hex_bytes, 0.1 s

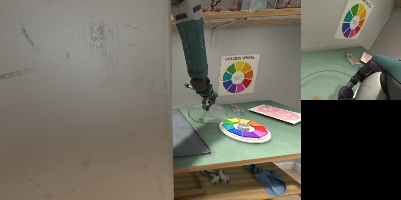R 304 291 718, 2 94 34, 88 -17 43, 13, tips 15 27 124, 16 64 125, 7 44 63. Base. Camera 406, -2 31 95, 100 6 0

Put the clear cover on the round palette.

7098B67D57DB7E6864FFF800800800800800800800800800800800800
